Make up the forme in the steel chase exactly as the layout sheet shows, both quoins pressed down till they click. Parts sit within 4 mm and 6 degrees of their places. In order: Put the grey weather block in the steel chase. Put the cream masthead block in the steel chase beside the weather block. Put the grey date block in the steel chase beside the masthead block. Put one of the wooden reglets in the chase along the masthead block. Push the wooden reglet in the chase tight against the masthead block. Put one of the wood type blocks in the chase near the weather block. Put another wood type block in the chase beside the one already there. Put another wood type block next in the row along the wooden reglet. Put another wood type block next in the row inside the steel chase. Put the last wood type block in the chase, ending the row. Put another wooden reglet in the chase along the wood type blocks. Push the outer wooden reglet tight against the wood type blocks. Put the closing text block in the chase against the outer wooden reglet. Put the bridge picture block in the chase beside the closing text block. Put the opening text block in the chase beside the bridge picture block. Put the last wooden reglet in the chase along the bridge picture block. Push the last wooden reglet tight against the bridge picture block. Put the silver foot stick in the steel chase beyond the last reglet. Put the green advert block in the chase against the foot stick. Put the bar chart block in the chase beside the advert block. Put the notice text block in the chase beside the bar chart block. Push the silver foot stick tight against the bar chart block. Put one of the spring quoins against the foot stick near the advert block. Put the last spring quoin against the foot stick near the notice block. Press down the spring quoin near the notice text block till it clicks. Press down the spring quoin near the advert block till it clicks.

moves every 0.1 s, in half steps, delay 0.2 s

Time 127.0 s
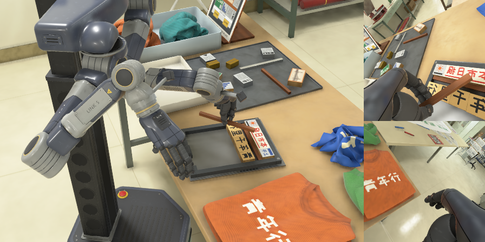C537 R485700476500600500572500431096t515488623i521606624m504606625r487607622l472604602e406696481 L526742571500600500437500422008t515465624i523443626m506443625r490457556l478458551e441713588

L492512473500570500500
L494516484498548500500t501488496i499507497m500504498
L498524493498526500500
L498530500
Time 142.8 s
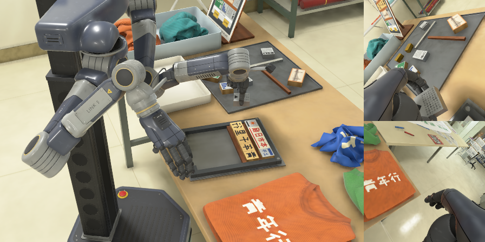C537 R485700476500600500572500431096t515488623i521606624m504606625r487607622l472604602e406696481 L538742600501600500496500400046t515485625i524424625m506424625r490457556l478459551e458705581

L432504414500474500500e473416467
L450512435498480500500t502487498m500506499e484436480
L473522469e496468491
L491522494500496502500e504496499
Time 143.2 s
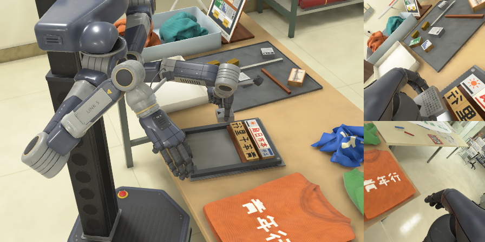C537 R485700476500600500572500431096t515488623i521606624m504606625r487607622l472604602e406696481 L523743580501600500516500401046t515485625i524424625m506424625r490457556l478459551e451688573

L498510501e506500499
hold
hold
hold
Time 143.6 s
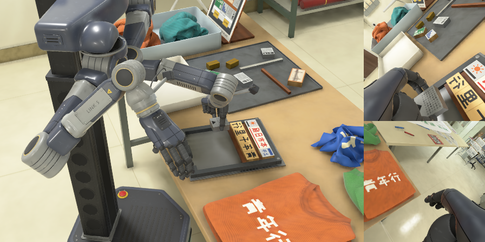C537 R486700477500600500572500431096t515488623i521606624m504606625r487607622l472604602e406696481 L521747577500600500519500402046t516484625i524424625m507424626r490457556l478459551e451687573

hold
hold
L499496504
hold
hold
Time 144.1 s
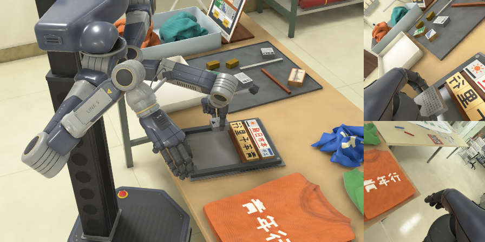C537 R485700476500600500572500431096t515488623i521606624m504606625r487607622l472604602e406696481 L521747577500600500519500402046t516484625i524424625m507424626r490457556l478459551e451687573

Lt500488498
hold
L498500501
L498514501
L498530501
L498538501
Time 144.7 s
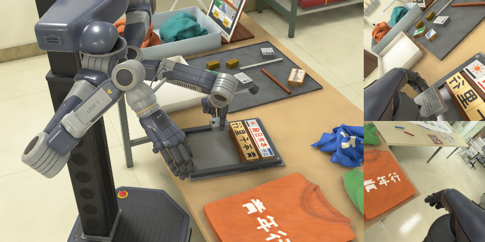C537 R485700476500600500572500431096t515488623i521606624m504606625r487607622l472604602e406696481 L520748577500600500519500402046t515484624i524424625m507424626r490457556l478459551e451688573

L497538503
L498528501
L500518502
L500508502
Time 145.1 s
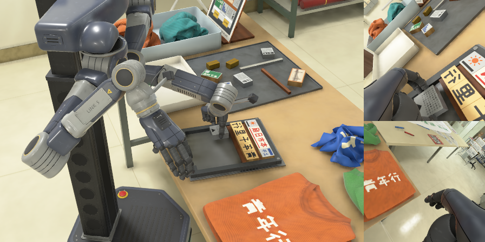C537 R485700476500600500572500431096t515488623i521606624m504606625r487607622l472604602e406696481 L520757577500600500519500402046t515484624i524424625m507424626r490457556l478459551e452692575

hold
hold
L497498503t500491499i499504500m500505499
Lt500497500i500501500m500502500
Lt500501500i500499500m500499500
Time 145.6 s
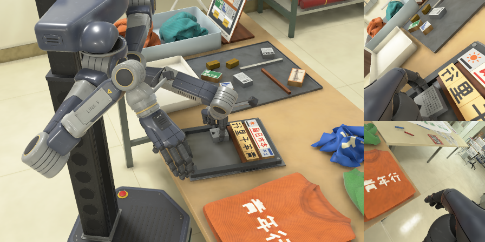C537 R485700476500600500572500431096t515488623i521606624m504606625r487607622l472604602e406696481 L520758577500600500519500402046t515484624i524424625m507424626r490457556l478459551e452693575

L500496502500502498500t500502500i500498500m500498500
Lt500503500i500497500m500496500e499492498
Lt500504500i500496500m500496500
Lt500504500i500495500m500495500r500500503l500500503
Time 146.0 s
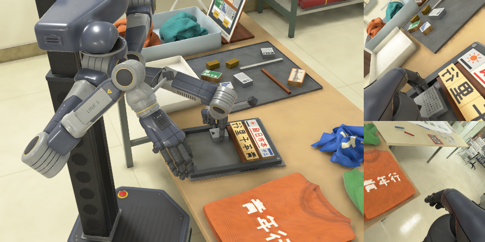C537 R485700476500600500572500431096t515488623i521606624m504606625r487607622l472604602e406696481 L520758578501600500518500402051t515487625i524421626m507421626r490457556l478459551e452692575

Lt500502500r500501504l500501503
Lr500502507l501502506
Lr500501504l500501503
Lm500499499r500499503
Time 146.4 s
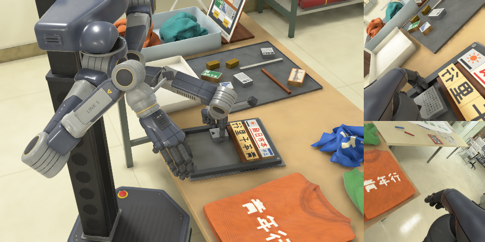C537 R485700476500600500572500431096t515488623i521606624m504606625r487607622l472604602e406696481 L520758577501600500518500402058t515490625i524417626m507417626r490459560l478460554e452692575

Lr500500502l500500502
L498498501
L498496501
L498488501r500500502l501500501
L500472502r500500502l501500501
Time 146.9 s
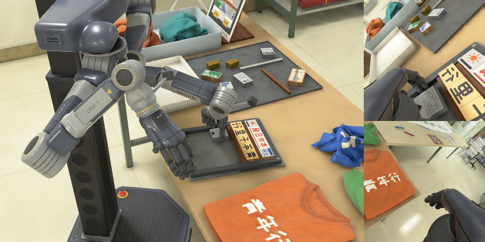C537 R485700477500600500572500431096t515488623i521606624m504606625r487607622l472604602e406696481 L520758577501600500518500402059t515490625i524417626m507417625r490459564l478460558e452692575

L502454507500502500500r500501501
L515436522500512500500l500501501
L533430541500526500500e493480494
L557452563500542500500e500494498
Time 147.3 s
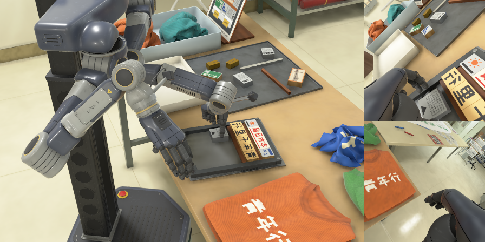C537 R485700476500600500572500431096t515488623i521606624m504606625r487607622l472604602e406696481 L521750578501600500516500401059t515490625i524417626m507417625r490460566l479460559e450689574

L571480581500552500500e503516505
L577494589500558500500e511524507
L579500589500558498500e519520505
L579500589500558498500e530514503
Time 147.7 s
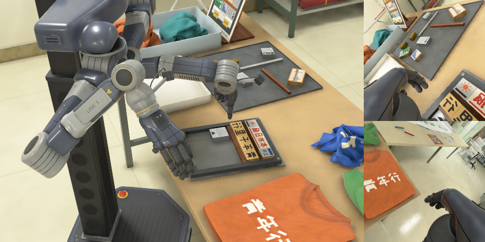C537 R485700476500600500572500431096t515488623i521606624m504606625r487607622l472604602e406696481 L535742593500600499483499402059t515490625i524417626m507416625r490460566l479461560e452690574

L577500589500558498500e542510504
L577500589500558498500e557500503
L579500589500560498500e575492506
L579500589500560498500e592486512
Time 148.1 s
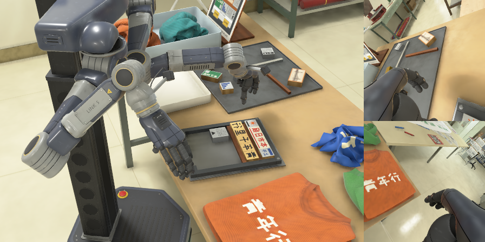C537 R485700476500600500572500431096t515488623i521606624m504606625r487607622l472604602e406696481 L552742612499600499442499419059t515490625i524417626m507416625r490460566l479461560e462691575

L579500589501558496500
L579500589499558496500
L579500589499558498500
L579500589499558498500
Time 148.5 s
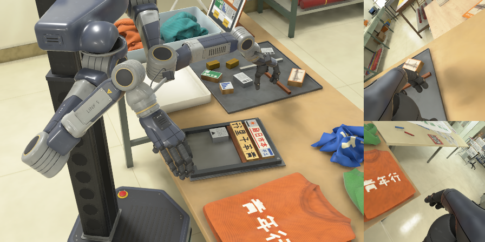C537 R485700476500600500572500431096t515488623i521606624m504606625r487607622l472604602e406697481 L570742631499600500412499453059t515490625i524417626m507416625r490460566l479461560e485689580

L579500589499558498500e621502597
L579500589499558498500e615494614
L580500587499558498500e602494631
L573506581499554498500e584494639
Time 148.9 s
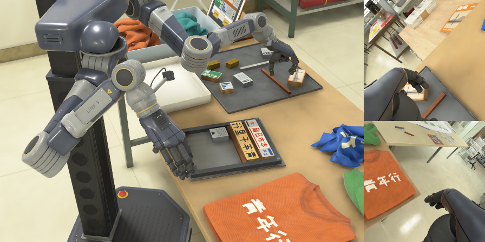C537 R485700477500600500572500431096t515488623i521606624m504606625r487607622l472604602e406697481 L588742650499600501400499495059t515490625i524417626m507416625r490460566l479461560e512689601

L561516570499548498500e562492634
L535524541497530497500
L511528513
L500518498
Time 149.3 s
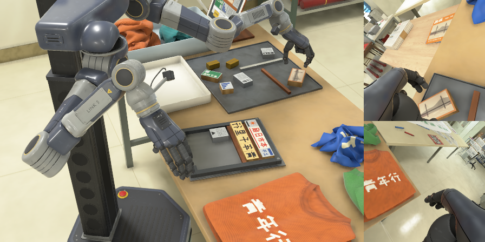C537 R486700477500600500572500431096t515488623i521606624m504606625r487607622l472604602e406697481 L603744667500600501405499533059t515490625i524417626m507416625r490460566l479461560e525688627

L498506500
hold
L500500502500500500500
hold
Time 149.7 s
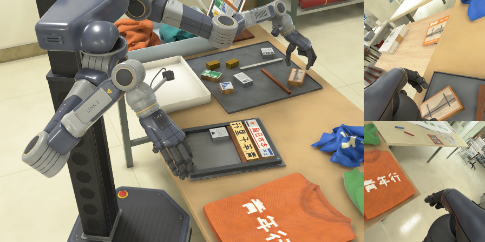C537 R485700476500600500572500431096t515488623i521606624m504606625r487607622l472604602e406697481 L604747667501600500406501534059t515490625i524417626m507416625r490460566l479461560e525689628

L498502500t500504500i500495500m500496501
L498512500t500505500m500495501
L498526500m500495500
L498538500
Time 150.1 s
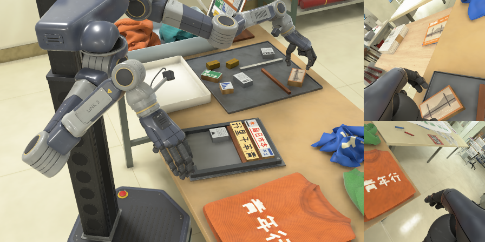C537 R485700477500600500572500431096t515488623i521606624m504606625r487607622l472604602e406697481 L604748667500600500406500534063t515492625i524414626m507414625r490460566l479461560e525690628

L498544501
L498536501
L498524501
hold
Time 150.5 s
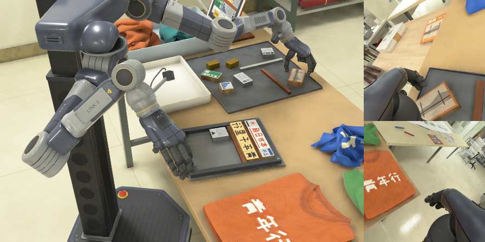C537 R485700477500600500572500431096t515488623i521606624m504606625r487607622l472604602e406697481 L604757667500600500406500534069t515495625i524412626m507411625r490460566l479461560e524694630

hold
L500498502
hold
Lt500496500i500504500m500504500
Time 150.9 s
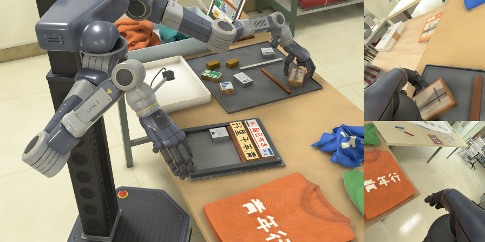C537 R485700477500600500572500431096t515488623i521606624m504606625r487607622l472604602e406697481 L604759667500600500406500534069t515495625i524412626m507411625r490460566l479461560e524694630

Lt500495500m500505500
Li500505500m500505500
Lt500496500i500505500m500505500
Lt500496500i500505500m500505500
Lt500496500i500505500m500505500
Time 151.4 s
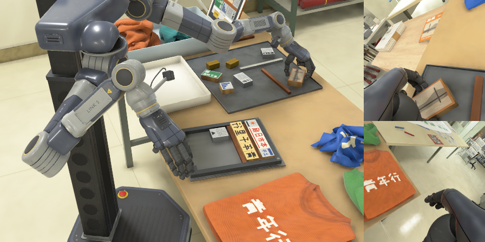C537 R485700477500600500572500431096t515488623i521606624m504606625r487607622l472604602e406697481 L604759667500600500406500534058t515490625i524417626m507416625r490460566l479461560e524694630

Lt500496500i500505500m500505500
Lt500499500i499501500m500501500
Lt500494500i499502500m500502500r500500499l500499499
Lt501489499i499504499m500503499r500500497l501500497
Lt501488499i500505499m499504499l501499497
Lt501487498i500507499m499506498r500500497
Lm500507499r500500497l501500498
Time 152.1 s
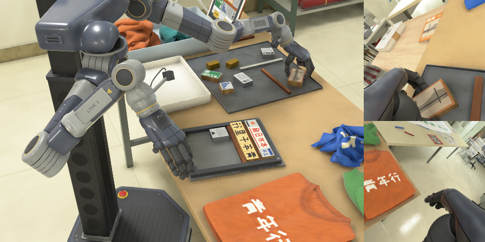C537 R485700477500600500572500431096t515488623i521606624m504606625r487607622l472604602e406697481 L604759667500600500406500534052t515487625i524420625m507420625r490460564l479461558e524694630

Lt500488499l500500498
Lm500506499r500500497l500500498
hold
Lr500499497l500499498e497510503
Le490526506
Le487534511
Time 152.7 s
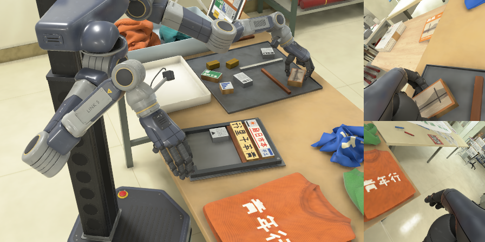C537 R485700477500600500572500431096t515488623i521606624m504606625r487607622l472604602e406697481 L604759667500600500406500534052t515487625i524421625m506421625r490460559l479460554e524695630

Lr499499498l500499498e487534513
Le486534515
Le486532515
Lr500498499
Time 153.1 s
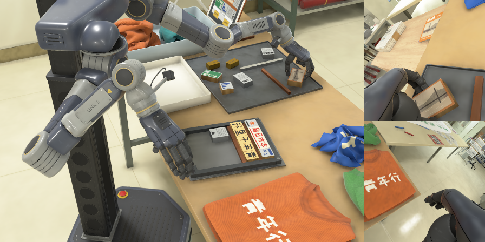C537 R485700477500600500572500431096t515488623i521606624m504606625r487607622l472604602e406697481 L604759667500600500406500534052t515487625i524421625m506421625r490459557l478459552e520703632

hold
hold
L498482501
L496462499
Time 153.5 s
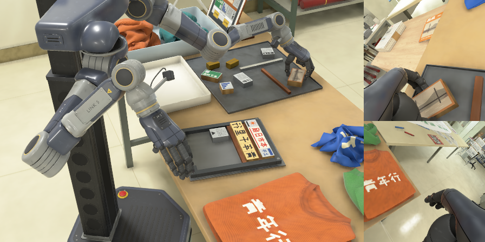C537 R485700477500600500572500431096t515488623i521606624m504606625r487607622l472604602e406697481 L604759667500600500406500534052t515487625i524421625m506421625r490457556l478459551e520705633

L489434487500498500500
L475414474500496500500
L451434445500492500500
L430466422500488502500
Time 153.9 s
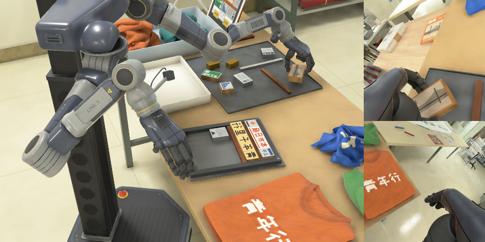C537 R486700477500600500572500431096t515488623i521606624m504606625r487607622l472604602e406697481 L602749665501600500406501533052t515487625i524421625m506421625r490457556l478459551e519703628

L421488409500486502500
L419498409500484502500
L417502408500484502500e405536424
L417500408500486502500e399530433
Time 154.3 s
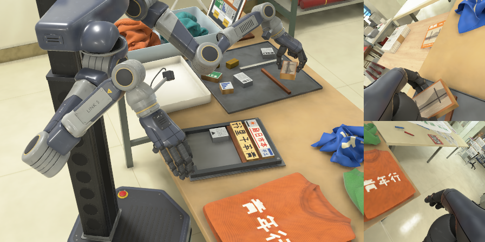C537 R485700476500600500572500431096t515488623i521606624m504606625r487607622l472604602e406697481 L588741648501600500403501524052t515487625i524421625m506421625r490457556l478459551e503712609

L417500408500486502500e394528446
L419500411500484502500e389526457
L419500411500484502500e389520467
L419502411500484502500e386516477
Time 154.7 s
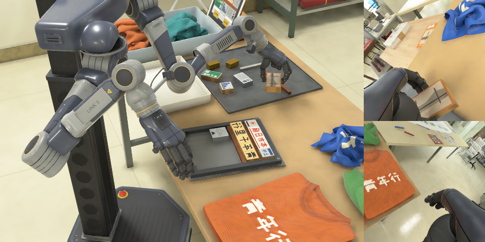C537 R485700476500600500572500431096t515488623i521606624m504606625r487607622l472604602e406697481 L570742627501600500401501513052t515487625i524421625m506421625r490457556l478459551e479719596

L419502409500484502500e388510487
L419500409500486502500t502487499e392504495
L419500411500486502500e399498500
L419500409500484502500
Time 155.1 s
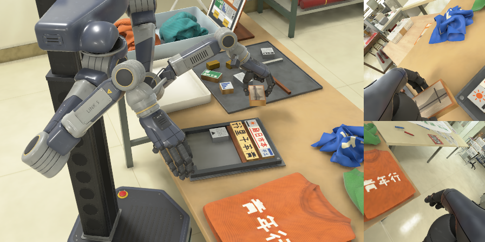C537 R485700476500600500572500431096t515488623i521606624m504606625r487607622l472604602e406696481 L552742606501600500400501501052t515487625i524421625m506421625r490457556l478459551e454722593

L419500409501484502500
L419498409501486502500
L422498413500486500500
L430498422500488500500
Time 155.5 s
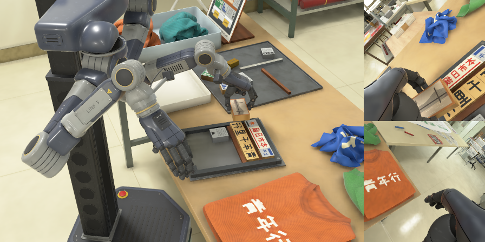C537 R485700476500600500572500431096t515488623i521606624m504606625r487607622l472604602e406696481 L534742586500600500401500489052t516487625i524421625m506421625r490457556l478459551e435720596

L448500444500490502500
L469498466e496504507
L485498484e506510508
hold
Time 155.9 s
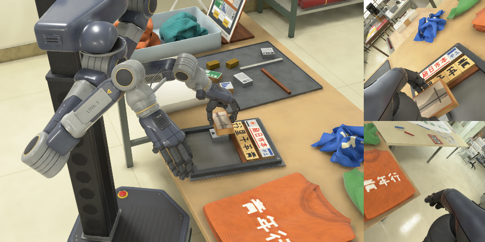C537 R485700476500600500572500431096t515488623i521606624m504606625r487607622l472604602e406696481 L521742571500600500402500480052t516487625i524421625m506421625r490457556l478459551e429719598

Lt500488499
hold
B501499500
B505492500
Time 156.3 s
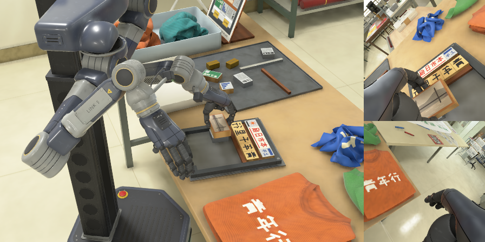C537 R485700477500600500572500431096t515488623i521606624m504606625r487607622l472604602e406696481 L520742569500600500402500481052t516487625i524421625m506421625r490457556l478459551e429720598

B512482499
B517476499
B515479499
B507489500
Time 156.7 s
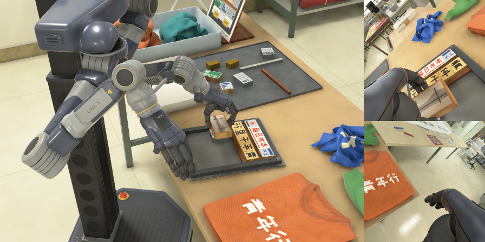C537 R487699472500600500572500431096t515488623i521606624m504606625r487607622l472604602e409697474 L522741565500600499402500481052t515487625i524421625m506421625r490457556l478459551e433720591

hold
L491494519499498498500
hold
L501500496500500500500
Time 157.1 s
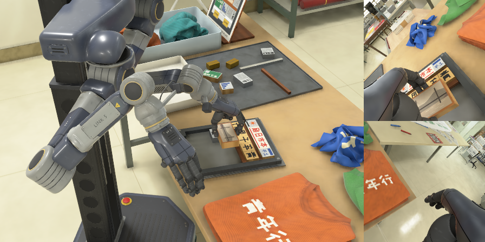C537 R490700466500600500572500431096t515488623i521606624m504606625r487607622l472604602e411696471 L525742559500600500402500481052t515487625i524421625m506421625r490457556l478459551e434720589

hold
hold
hold
hold
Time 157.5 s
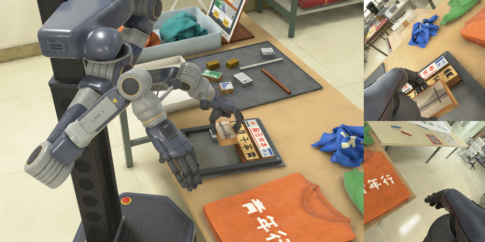C537 R490700466500600501572500431096t515488623i521606624m504606625r487607622l472604602e411697471 L525742559500600500402500480052t515487625i524421625m506421625r490457556l478459551e434720588

hold
L498514500e509516513
L499530498e518532529
L499544498e525542541
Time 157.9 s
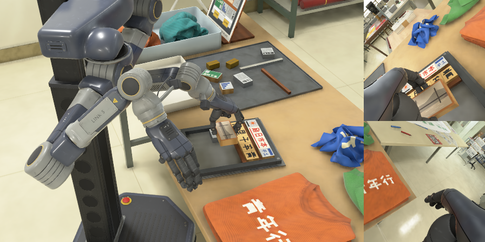C537 R490700466500600500572500431096t515488623i521606624m504606625r487607622l472604602e411696471 L525742559500600500402500480052t515487625i524421625m506421625r490457556l478459551e435721590

L500552500e528544546
L500548502e527538543
L497538503e524528537
L496524509e517522533
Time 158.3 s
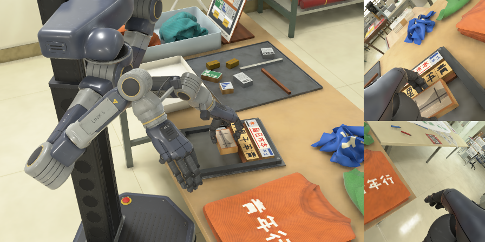C537 R490700466500600500572500431096t515488623i521606624m504606625r487607622l472604602e411696471 L525753559500600500402500480052t515487625i524421625m506421625r490457556l478459551e441731599

L496512518e511518529
L495504521e510514527
L495500521t499487499e510514525
L496500518e511510521
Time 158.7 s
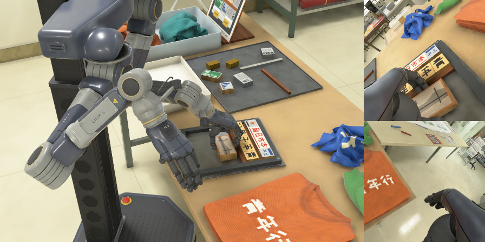C537 R490700466500600500572500431096t515488623i521606624m504606625r487607622l472604602e411696471 L524758561500600500402500480052t515487625i524421625m506421625r490457556l478459551e444735607

L497500514e509508514
Le506504508
hold
hold
